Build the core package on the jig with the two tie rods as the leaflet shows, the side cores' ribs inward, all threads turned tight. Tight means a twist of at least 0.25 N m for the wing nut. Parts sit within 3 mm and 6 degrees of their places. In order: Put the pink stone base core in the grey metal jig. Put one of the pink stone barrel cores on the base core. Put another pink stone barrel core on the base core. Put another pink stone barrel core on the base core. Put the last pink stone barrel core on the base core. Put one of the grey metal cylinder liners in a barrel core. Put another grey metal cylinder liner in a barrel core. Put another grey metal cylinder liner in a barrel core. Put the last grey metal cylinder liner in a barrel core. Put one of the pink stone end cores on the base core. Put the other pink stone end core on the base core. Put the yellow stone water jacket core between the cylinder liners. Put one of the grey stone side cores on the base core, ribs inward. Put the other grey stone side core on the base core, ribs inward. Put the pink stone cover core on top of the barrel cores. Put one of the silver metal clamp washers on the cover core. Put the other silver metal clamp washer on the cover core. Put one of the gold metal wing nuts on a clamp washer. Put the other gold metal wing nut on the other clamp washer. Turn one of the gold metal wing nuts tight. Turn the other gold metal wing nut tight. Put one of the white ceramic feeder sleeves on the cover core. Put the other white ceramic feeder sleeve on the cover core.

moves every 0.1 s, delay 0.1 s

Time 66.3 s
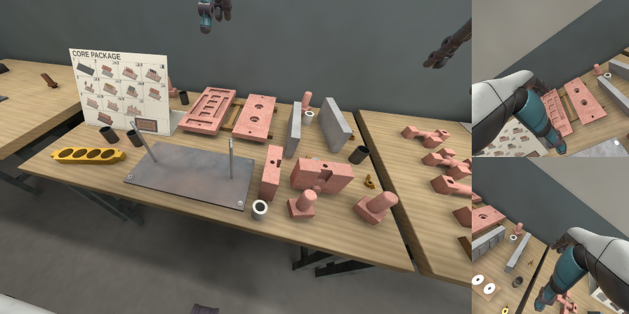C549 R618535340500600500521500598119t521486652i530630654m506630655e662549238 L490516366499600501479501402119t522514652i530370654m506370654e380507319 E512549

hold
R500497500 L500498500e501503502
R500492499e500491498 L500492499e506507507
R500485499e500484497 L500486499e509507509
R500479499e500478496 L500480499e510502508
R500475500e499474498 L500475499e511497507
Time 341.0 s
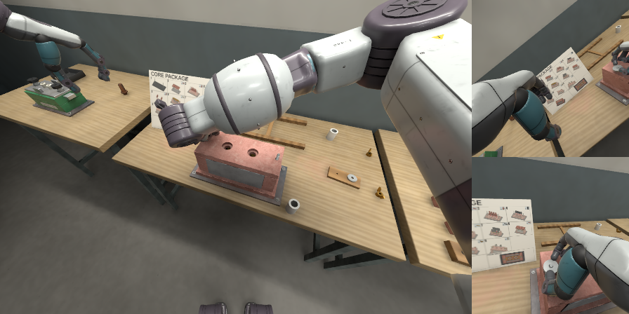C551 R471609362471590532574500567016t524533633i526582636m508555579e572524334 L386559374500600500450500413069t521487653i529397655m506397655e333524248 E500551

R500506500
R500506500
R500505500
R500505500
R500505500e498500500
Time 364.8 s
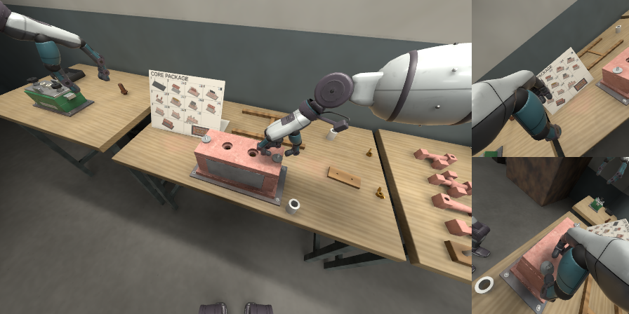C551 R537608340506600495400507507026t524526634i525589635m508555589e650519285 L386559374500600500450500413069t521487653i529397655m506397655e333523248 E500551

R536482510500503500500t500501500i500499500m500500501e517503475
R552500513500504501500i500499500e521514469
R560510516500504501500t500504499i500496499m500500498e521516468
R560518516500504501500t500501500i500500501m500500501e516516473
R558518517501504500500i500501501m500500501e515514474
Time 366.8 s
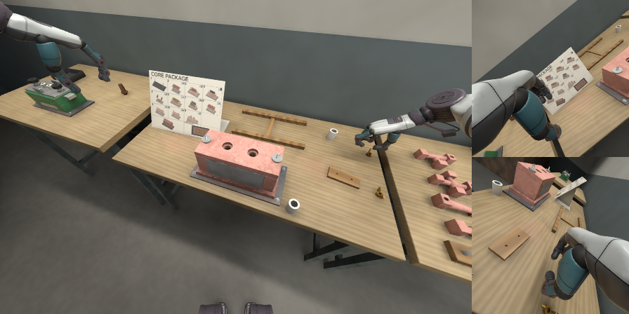C551 R650633371500600499407501536018t524531633i525585635m508554593e664539263 L386559374500600500450500413069t521487653i529397655m506397655e333524248 E500551

R547517514501504499500e487518525
R536516511501503499500e488523519
R520514506e492520511
R506513502
R499507501
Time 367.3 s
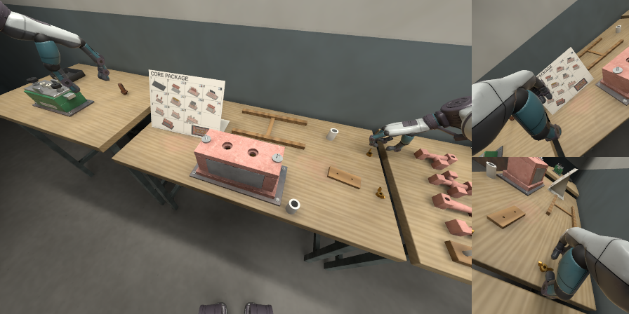C551 R672641377499600500409499541018t524531633i525585635m508554593e658549274 L386559374500600499450500413069t521487653i529397655m506397655e333524248 E500551

hold
hold
R497503501500500499500
R494508503
R490514504500499499500
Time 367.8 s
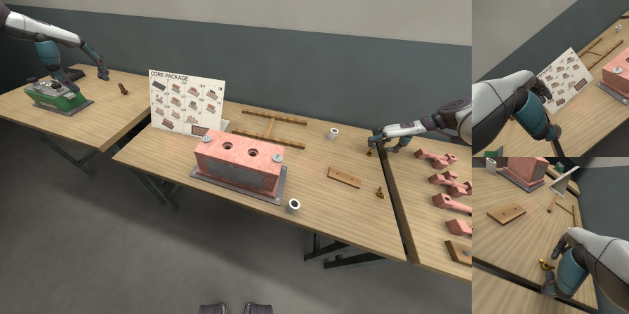C551 R672643377500600500409500541018t524531633i525585635m508554593e658550275 L386558374500600500450500413069t521487653i529397655m506397655e334524248 E500551

R489518505500498499500
R492521504500498500500e493516508
R497522502
R500518500
R500511500
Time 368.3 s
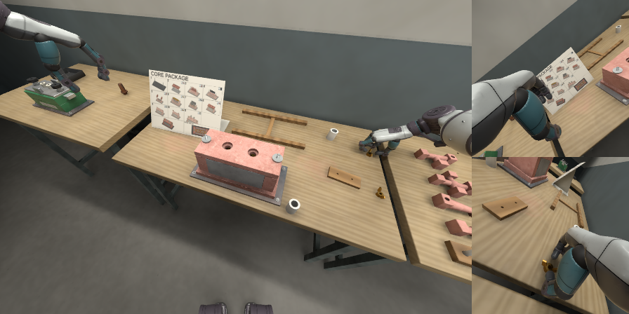C551 R668652379501600500408501539018t524531633i525585635m508554593e655556278 L386559374500600500450500413069t521487653i529397655m506397655e334524248 E500551

R499505500
hold
hold
Rm500501503
R501503499t500502500i500498500
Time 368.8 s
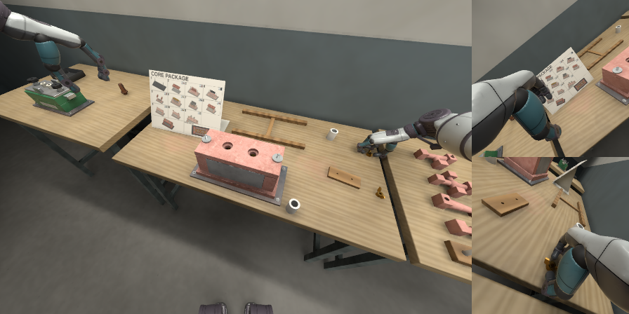C551 R668655379501600501408500539018t524531633i525585635m509554591e654558279 L386559374500600500450500413069t521487653i529397655m506397655e334524248 E500551

Rt500505500i500495500m500501502
R500502499
Ri501495500
Ri501495500m500500502
Rt500501500i501495500
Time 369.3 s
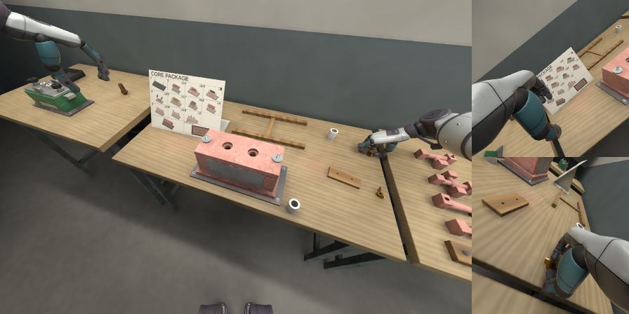C551 R668654379501600501408500539011t524536633i526580635m509554591e654557279 L386559374500600500450500413069t521487653i529397655m506397655e334524248 E500551

R500501499t500502500i500495500
Rt500498500i500498500
Rt500501499i500498499m500500501
R500502500t500505498i501495497m500500497
Rt501508497i502493496m500500496
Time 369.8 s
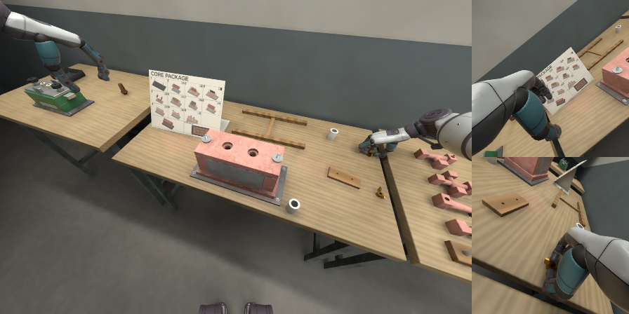C551 R668654379501600500408500539009t524535633i526576636m509554592e654557279 L386559374500600500450500413069t521487653i529397655m506397655e334524248 E500551

Rm500500496
Rt501508497i501492497m500500496
Rt500505499i500494499m500500496
Rt500502500i500497499m500500496
Rt500503500i500496499m500500496
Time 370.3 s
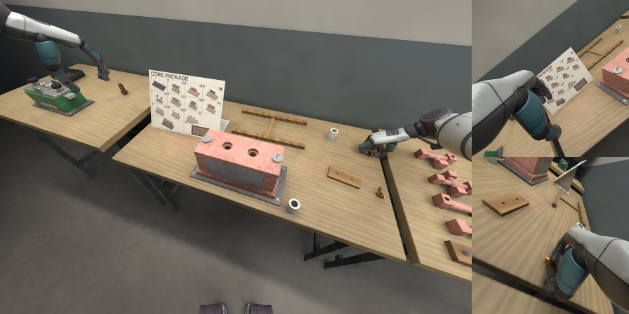C551 R668655379501600500408501539006t524538632i527574635m509554585e654557279 L386559374500600500450500413069t521487653i529397655m506397655e334524248 E500551

Rm500500496
Rm500501497
Rt501504498i501496498m500501498
Rt501505498i501495498m500501498
Rt501506498
Rt500503499i500497499
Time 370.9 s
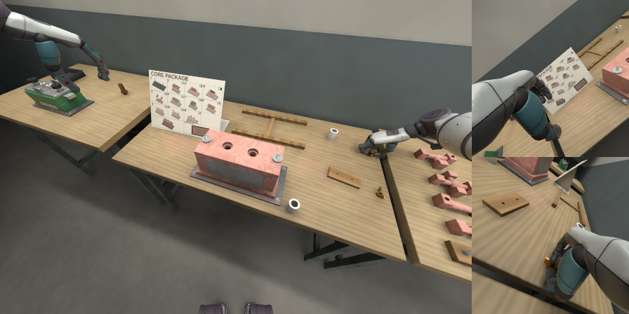C551 R668655379501600500408501539007t524537633i527574635m509556579e654557279 L386559374500600500450500413069t521487653i529397655m506397655e334524248 E500551

hold
Rm500500501
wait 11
R500492500
R497482499
R481474495t500504499i501496498
R463472489
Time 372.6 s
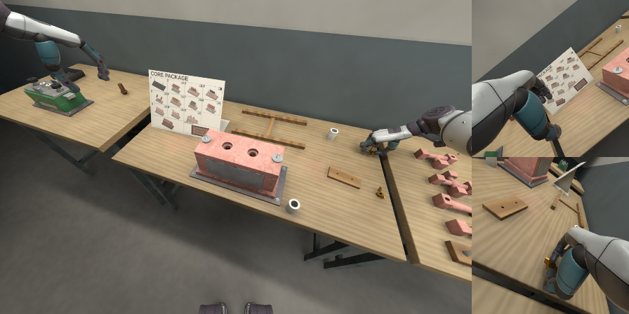C551 R666650378501600500408501539008t524537633i527575636m509556580e655555277 L386559374500600499450500413069t521487653i529397655m506397655e333524248 E500551

R449473484500499500500e520476467
R443475482e516478471
R440477482t501505498i501495497m500500499
R440477483500499501500t501506498i501494497
R440478482t501507497i501494497
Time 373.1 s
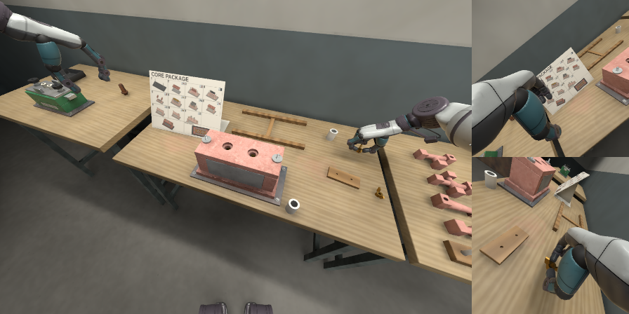C551 R639637370502600500408502538007t524537633i527574635m509556579e665545261 L386559374500600499450500413069t521487653i529397655m506397655e334524248 E500551

R440476483i501493497
R440476482499499502500t500507498e504491490
R440477482t500508498i501491497e503490493
R440477483500499501500e501491498
R440477483500499501500
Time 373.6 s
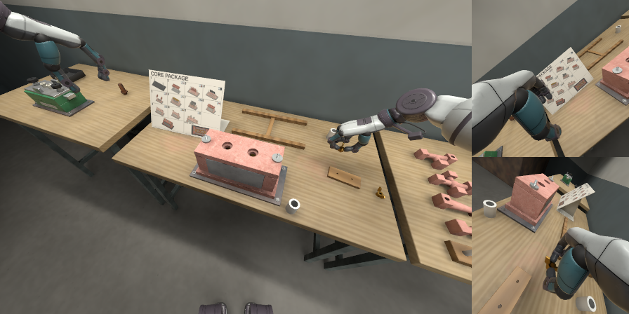C551 R607624360502600500407502537006t524538633i527574636m509556579e668540253 L386558374500600499450500413069t521487653i529397655m506397655e334523248 E500551

R441476483
R441477482499499501500
R441477483
R440477483500499501500e494491516
R440477482500499501500e493490518
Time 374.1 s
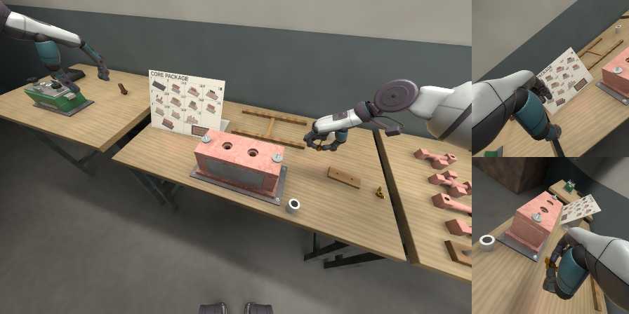C551 R576612351502600500406502535006t524538633i527574636m509556579e667537256 L386559374500600499450500413069t521487653i529397655m506397655e333524248 E500551

R440476482e491490522
R441478483500499501500e487489528
R443482483e487488528
R451491486500499501500e486492527
R463501489e487496523
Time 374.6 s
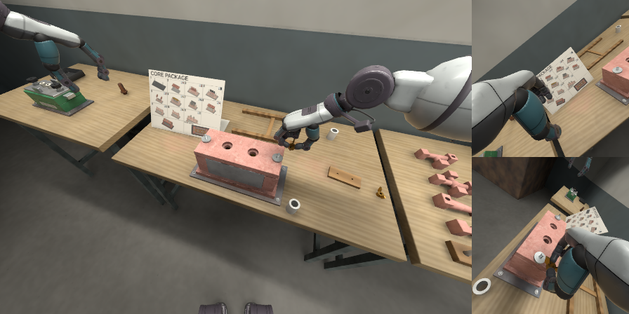C551 R545601342501600500406501534006t524538633i527574636m509556579e661531269 L386558374500600500450500413069t521487653i529397655m506397655e334524248 E500551

R480509494
R494510498
R501507499
R501503500
R500501500
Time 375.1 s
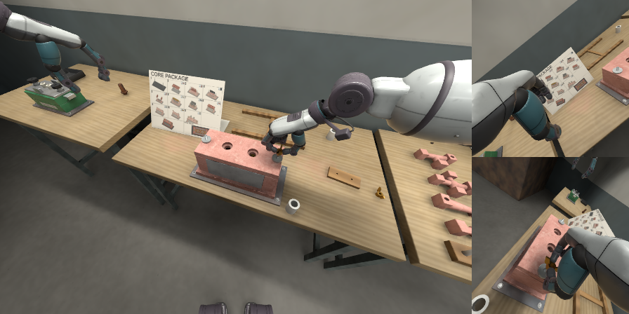C551 R537605339501600500406501534006t524538633i527574636m509556579e658531275 L386559374500600499450500413069t521487653i529397655m506397655e333524248 E500551

hold
hold
hold
hold
R501502500
R501504499
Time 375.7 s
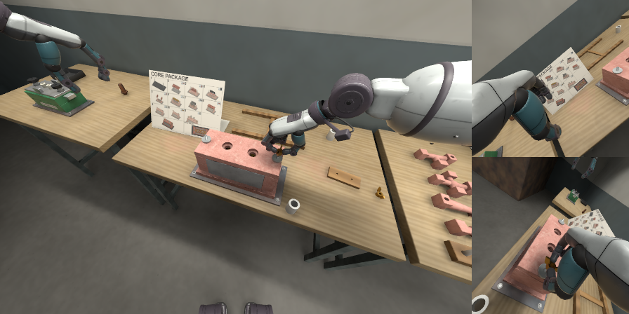C551 R537605340501600500406501534006t524538633i527574636m509556579e658531275 L386559374500600500450500413069t521487653i529397655m506397655e333524248 E500551

R500505499501500500500
R500506500
R500506500
R500507500
R500506500
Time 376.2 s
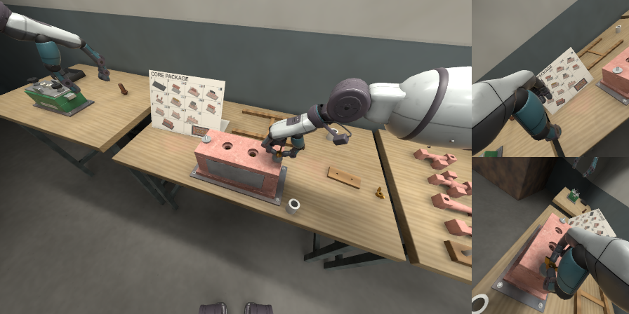C551 R538608339501600501406500534006t524538633i527574636m509556579e658533275 L386559374500600500450500413069t521487653i529397655m506397655e334524248 E500551

R500506500
R500504500
R500502500
hold
hold
Rt501505498i501494497
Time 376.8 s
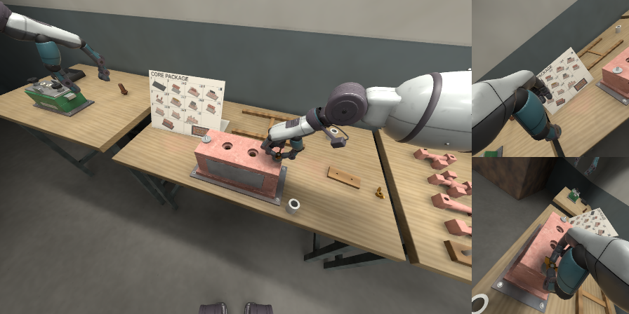C551 R537610340500600501406500534006t524538633i527574636m509556579e658534276 L386559374500600500450500413069t521487653i529397655m506397655e334524248 E500551

R500500500t500501499i500499499
Rt500499500i500501500
hold
R500499499t500499500i500501500
Ri500501500
R500498500t500496500i499504500
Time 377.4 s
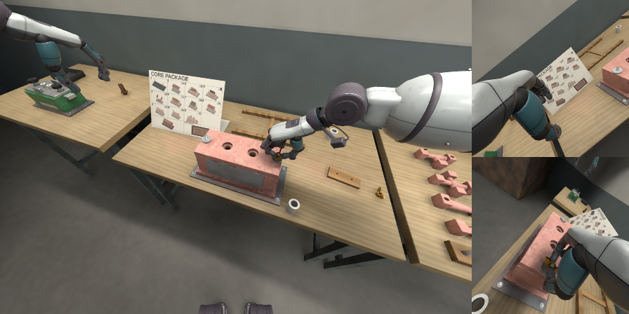C551 R538610339500600501406500534009t524536633i526576636m509556579e658534276 L386559374500600500450500413069t521487653i529397655m506397655e333524248 E500551

R500495500t500493501i499510499m500499505
R500488500t500495500i499508499m500500507
R502481501t500501500i500502500m500500507
R510475505t500499499i500501500m500500507e504490492
R520473510499499500500t500499500i500501500m500499506e505490489
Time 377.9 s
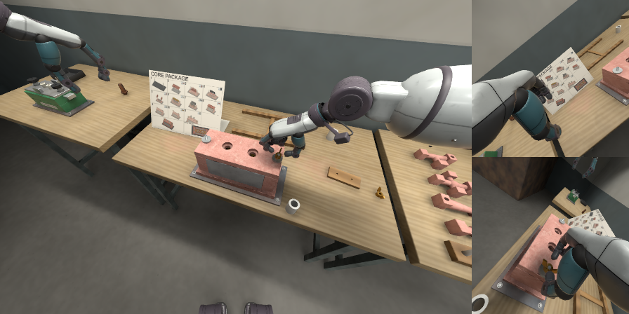C551 R538605340501600501406500534019t524531634i525584635m509555585e658532275 L386559374500600500450500413069t521487653i529397655m506397655e333524248 E500551

R537483517t500499500m500499505e509499482
R551497523500498500500i500501500m500500503e511505478
R557510525e511509478
R557514525499498500500e509508482
R557519522e507509485
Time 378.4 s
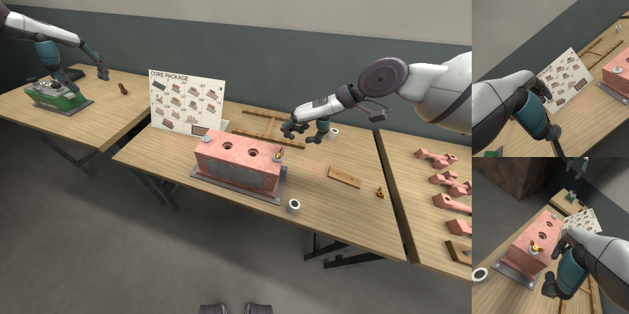C551 R558599349500600501405500531019t524530633i525585635m509554592e663532265 L386558374500600500450500413069t521487653i529397655m506397655e333524248 E500551

R557518521500498499500e505508488
R557518519e504507490
R558519516500498499500e504506490
R559520513e503507492
R559518510500498499500e503506492
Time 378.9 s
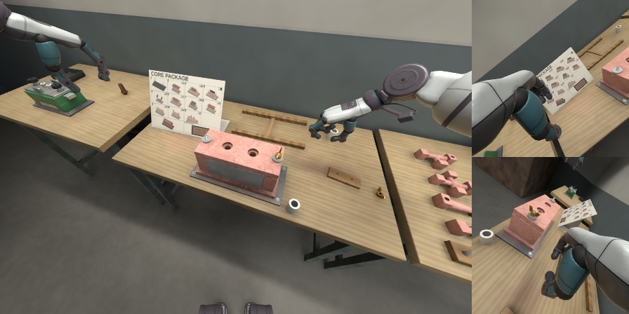C551 R588609359500600500404500528019t524530633i525585635m509555592e666536258 L386559374500600499450500413069t521487653i529397655m506397655e334524248 E500551

R560522504499498499500e503506492
R560521500500498499500e503506491
R559521495500498499500e504505487
R557522489500498499500e504505488
R556523484499498499500e504505487
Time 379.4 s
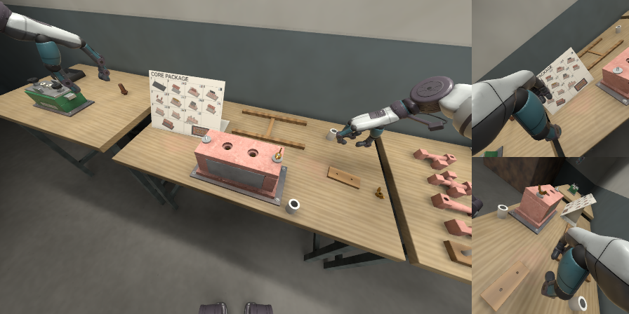C551 R620620362500600500403500524019t524530633i525585635m509555592e668540253 L386559374500600500450500413069t521487653i529397655m506397655e334524248 E500551

R555520481500498500500
R554522476500498500500
R552522473499498499500
R544519475
R536516478500499499500
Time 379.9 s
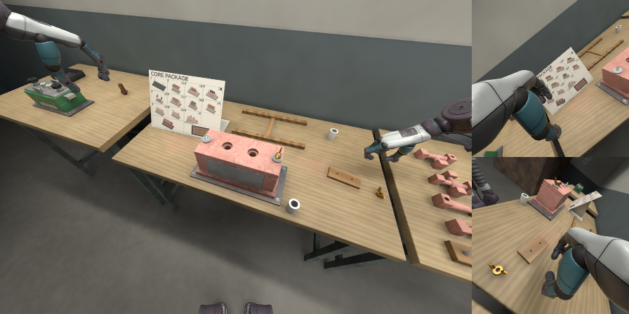C551 R649631350500600500402500520019t524530633i525585635m509555592e670542245 L386559374500600500450500413069t521487653i529397655m506397655e333524248 E500551

R524511484
R515506490499499499500
R507502496
R502501499
R500501500500500500500
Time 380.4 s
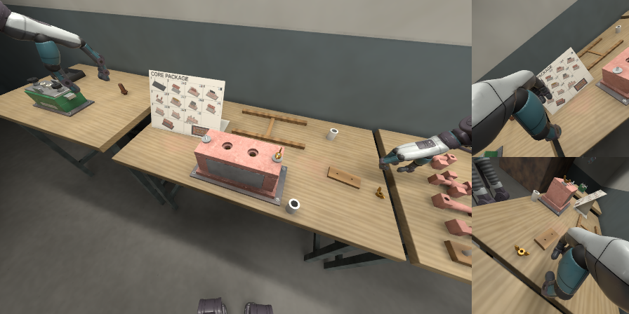C551 R661636343500600500402500519019t524530633i525585635m509555592e671543241 L386559374500600500450500413069t521487653i529397655m506397655e333524248 E500551

hold
R500500500
B499500500
B491503500
B477507501
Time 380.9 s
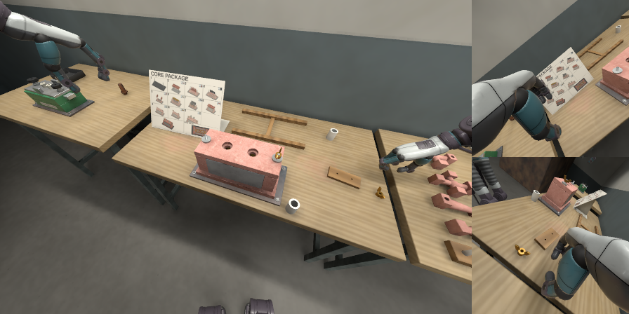C551 R661637343500600500402500519019t524530633i525585635m509555592e671543241 L386559374500600499450500413069t521487653i529397655m506397655e333524248 E500551

B463511502
B456513502
B458513501
B469510501
hold
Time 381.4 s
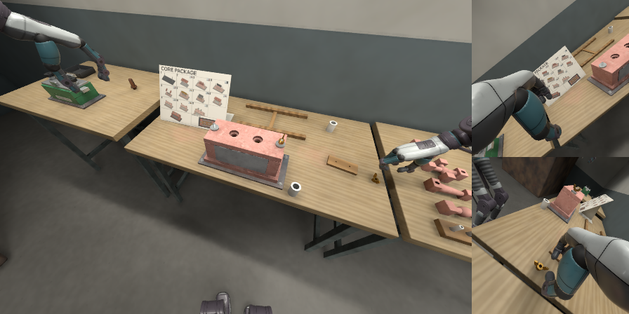C551 R662636344500600500402500519019t524530633i525585635m509555592e672544245 L386558374500600500450500413069t521487653i529397655m506397655e335524252 E500551

hold
hold
hold
hold
hold
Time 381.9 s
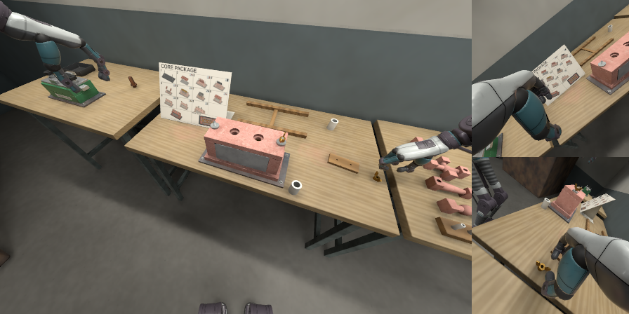C551 R661637343500600499402500519019t524530633i525585635m509555592e671543240 L386559374500600499450499413069t521487653i529397655m506397655e333523247 E500551

hold
hold
hold
hold
hold
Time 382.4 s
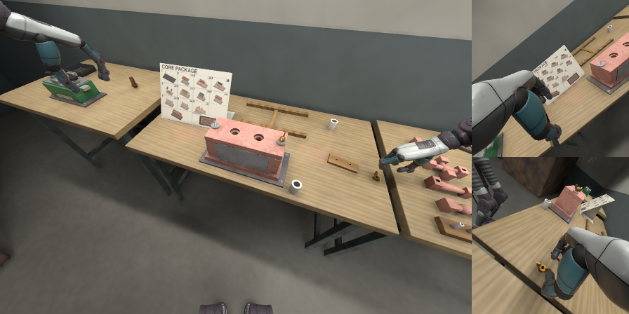C551 R661637343500600500402500519019t524530633i525585635m509555592e671543240 L386559374500600499450499413069t521487653i529397655m506397655e333524247 E500551

R499504500
R499511502
R500514502
R501511502
R500506501
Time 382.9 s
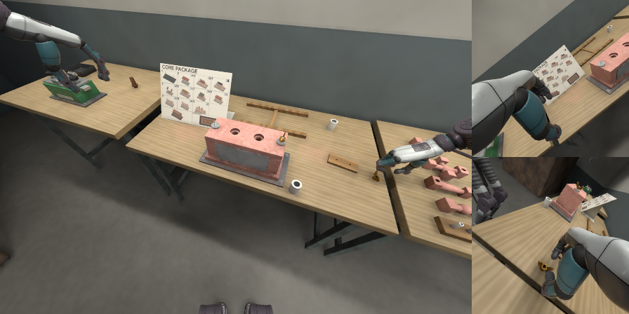C551 R661641343500600500402500519019t524530633i525585635m509555592e671544242 L386559374500600500450500413069t521487653i529397655m506397655e333524248 E500551

R500502499501500500500
R500500499
hold
hold
hold
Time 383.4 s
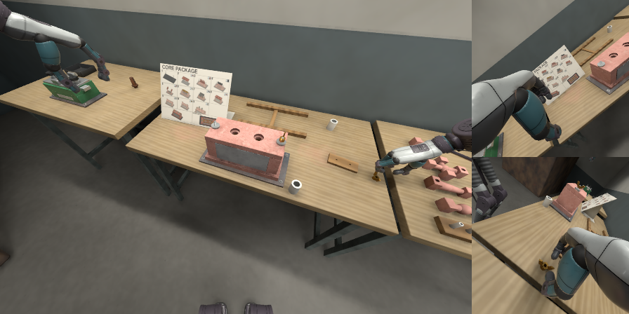C551 R661642344500600500402500519019t524530633i525585635m509555592e671545243 L386559374500600500450500413069t521487653i529397655m506397655e334524248 E500551

R498502500500498500500
R496503500500495500500
R493506501499491500500
R492509502499488500500
R491513502499487500500
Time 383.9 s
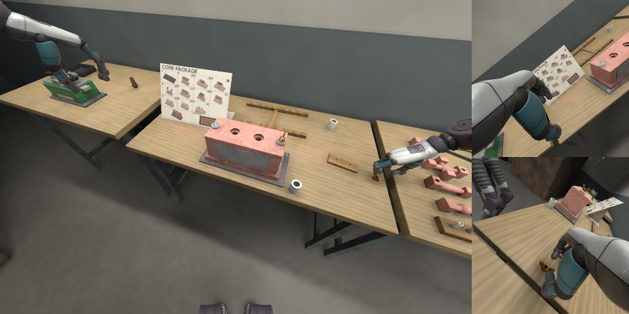C551 R659644344500600500400500510019t524530633i525585635m509555592e670546245 L386559374500600500450500413069t521487653i529397655m506397655e333524248 E500551

R492516501500489500500
R495518500500493500500
R498518500
R500514500
R501509500
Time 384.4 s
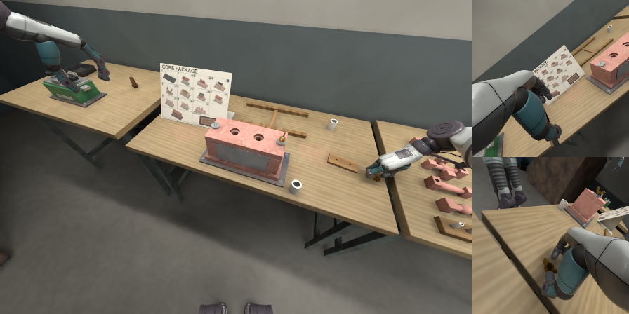C551 R656652344500600500400500496019t524530633i525585635m509555592e668549252 L386559374500600500450500413069t521487653i529397655m506397655e333524248 E500551

R500504500
hold
hold
hold
Rt500504500i500496500
Rt500505500i500495500
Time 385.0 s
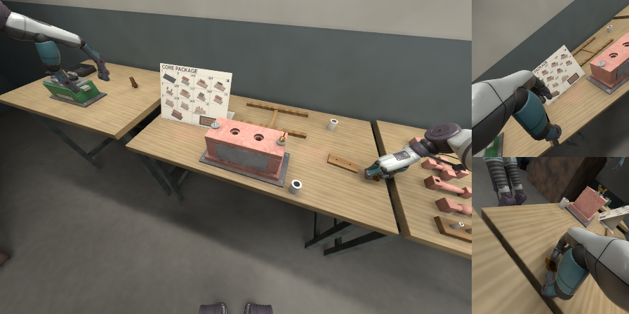C551 R656654344500600500400500496019t524530633i525585635m509555592e667550253 L386559374500600500450500413069t521487653i529397655m506397655e334524248 E500551

Ri500495500
Rt500503500i501495500
Ri501495500
Rt500502500i501495500
Rt500502500i500495500
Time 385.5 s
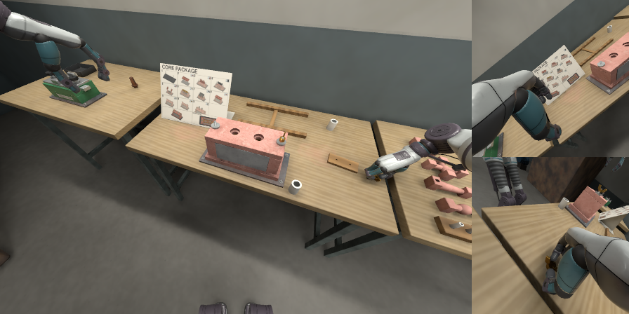C551 R656654344500600500400500496009t524536634i527577636m509555592e667550253 L386559374500600500450500413069t521487653i529397655m506397655e333524248 E500551

Rt500503500i500498500
R500501500t500500499i500498499
Rt501503497i501496497m500500497
R500502500t501506497i502493496m500499496
Rt501507497
R500501500t500508498i501492497m500500496
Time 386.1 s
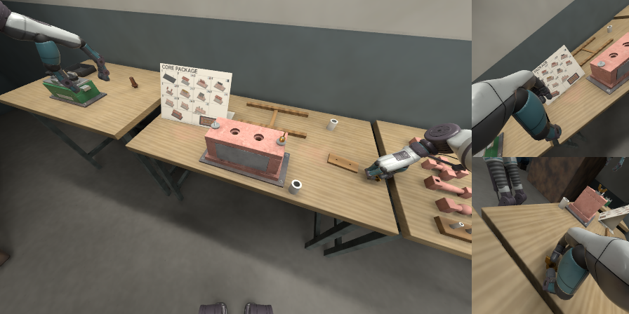C551 R656654344500600500400500496006t525538632i527574635m509554590e667550253 L386559374500600500450500413069t521487653i529397655m506397655e334524248 E500551

Rm500500496
R500502500m500500496
Rm500500496
hold
Rm500500496
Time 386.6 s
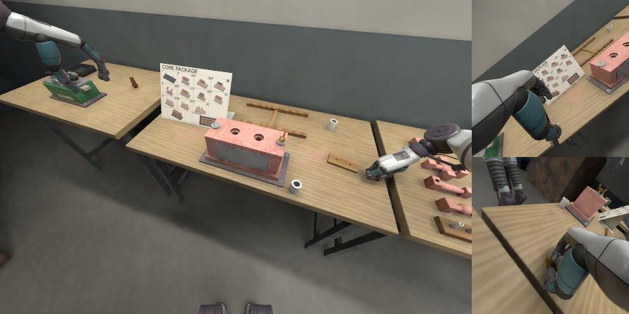C551 R656654344500600500400500496005t524538632i527574635m509554584e667550253 L386559374500600500450500413069t521487653i529397655m506397655e334524248 E500551

hold
hold
R500493500m500501498
R497483501
R482473505
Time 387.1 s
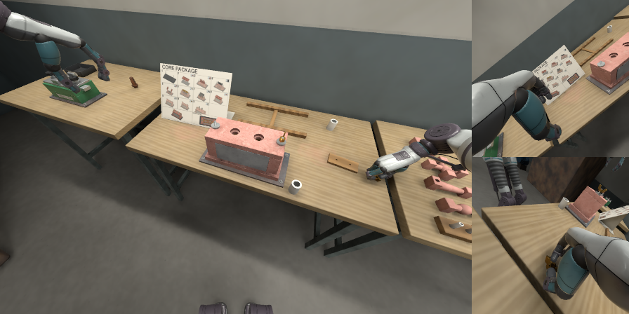C551 R656653344500600500400500496005t524538633i527574635m509554580e667550253 L386559374500600499450500413069t521487653i529397655m506397655e334524248 E500551

R466468508
R453467511500501500500
R446469512e500491503
R443471513500501500500
R444471514500501500500
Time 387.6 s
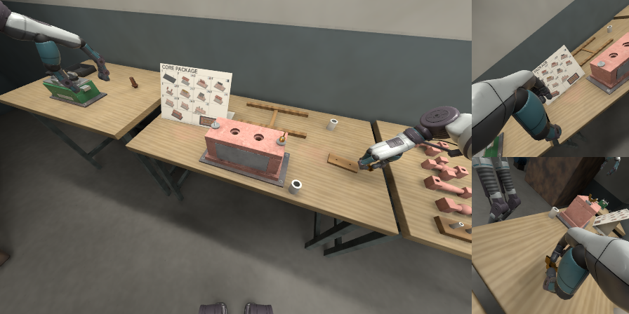C551 R638638348500600500400500497006t524539633i527574635m509555579e669546250 L386559374500600499450500413069t521487653i529397655m506397655e334524248 E500551

R444471513500501501500
R444470513500501501500e496494513
R444471512500501501500e494494518
R444470513500501501500e493493520
R444471513500502501500e492494521
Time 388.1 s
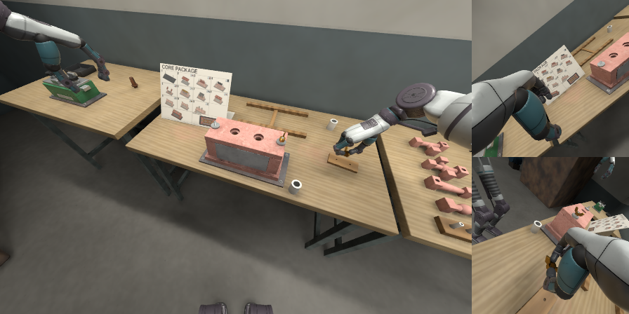C551 R608623355501600500400501499006t524539633i527574635m509555579e666543257 L386559374500600499450500413069t521487653i529397655m506397655e333524248 E500551

R444472512e490493525
R444470513e488492527
R444470513500501501500e486493529
R444470513e485490529
R444473513500501501500e482490532
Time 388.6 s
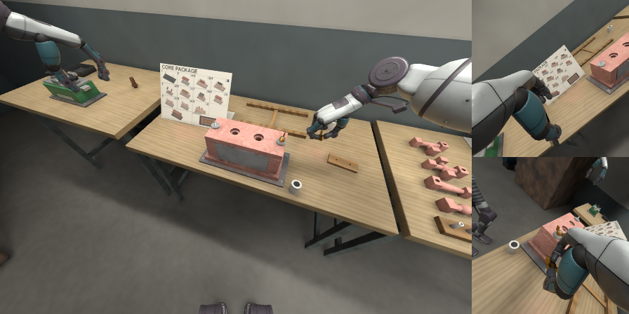C551 R578607362501600499400501501006t524539633i527574635m509555579e660539271 L386559374500600500450500413069t521487653i529397655m506397655e333524248 E500551

R442479513e480491533
R440487514501501500500e476493536
R439496514501502500500e473496537
R437499515e469497539
R437502514500501501500e466497539
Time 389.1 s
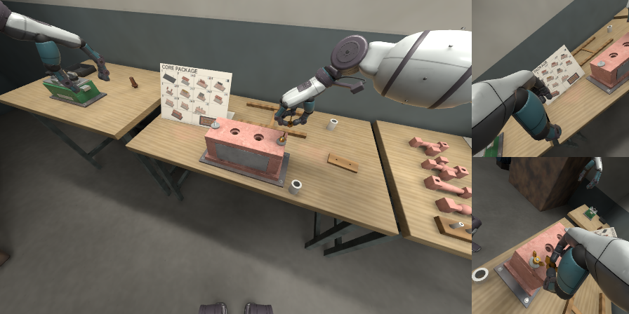C551 R547598369501600499400501503006t524539633i527574635m509555579e648534290 L386559374500600500450500413069t521487653i529397655m506397655e334524248 E500551

R437503514e464498538
R438502515501501501500e463497535
R438504514501502500500e459498535
R437501515e458496532
R437503514501501501500e454498532
